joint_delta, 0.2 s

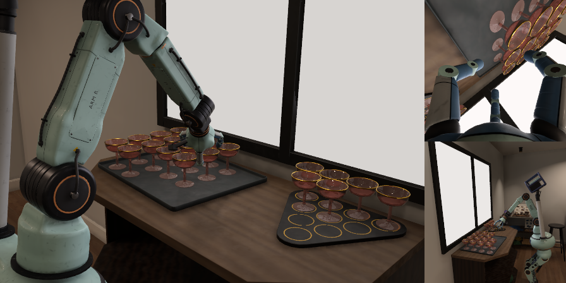R joints -2 9 122 86 28 -117, 506 139 167, 53 49 -69, 51 47 72, 87, tips 0 -32 147, 55 31 146, -52 30 147. Torso joints 254. Base. Camera -383 -818 581, 67 69 -28, 72 -70 2

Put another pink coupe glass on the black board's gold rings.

R434511497527462501499i500500500m500500500 B500500500
